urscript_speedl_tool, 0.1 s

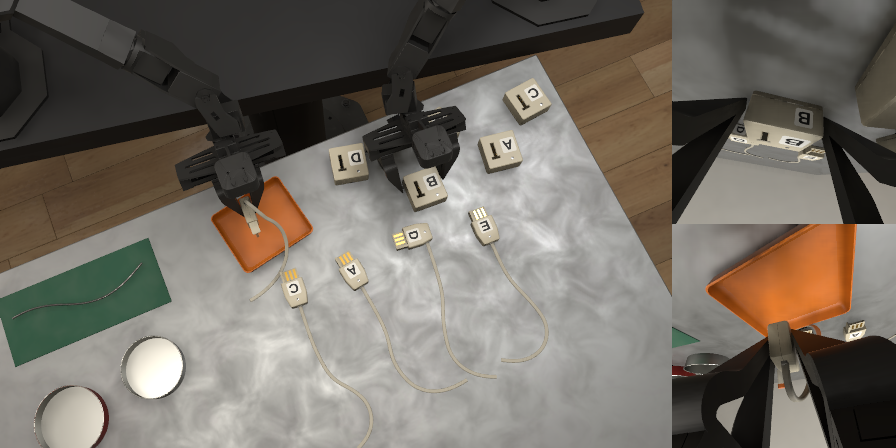R -155 1022 308, 18 82 -55, 93 5 37, 15. L 108 1081 370, 19 82 -54, 95 0 32, 66. Camera 1096, -2 96 27, 100 2 0

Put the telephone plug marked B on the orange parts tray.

speedl(in_tool([0.026, 0.019, 0.042, -0.06, 0.02, 0.02]), a=5) # right
rq_move(217) # right
speedl(in_tool([0.001, 0.024, -0.034, -0.11, 0.08, 0.10]), a=5) # left
rq_move(0) # left
